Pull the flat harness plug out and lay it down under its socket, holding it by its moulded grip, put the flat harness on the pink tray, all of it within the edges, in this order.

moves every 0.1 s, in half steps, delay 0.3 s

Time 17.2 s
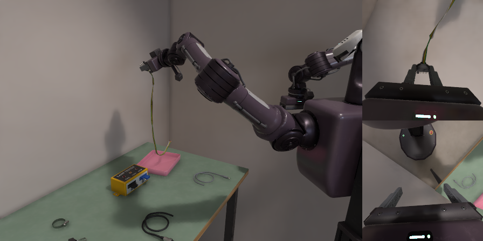C518 R612595516500600500402500482110e690507503 L459540544435531569440536428032e522532424

hold
L506496497
hold
hold
hold
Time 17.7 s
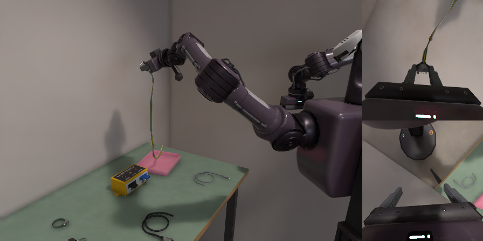C518 R612595516500600500402500482110e690507503 L459540544435531569440536428032e522532424

hold
hold
hold
hold
hold
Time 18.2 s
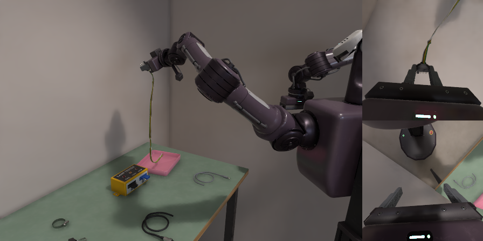C518 R612595516500600500402500482110e690507503 L460540544435531569440536428032e522532423

hold
hold
hold
hold
hold
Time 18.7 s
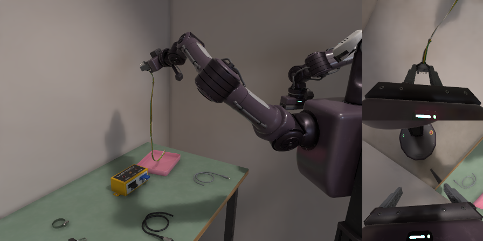C518 R612595516500600500402500482110e690507503 L460540544435531569440536428032e522532423

hold
hold
hold
hold
hold
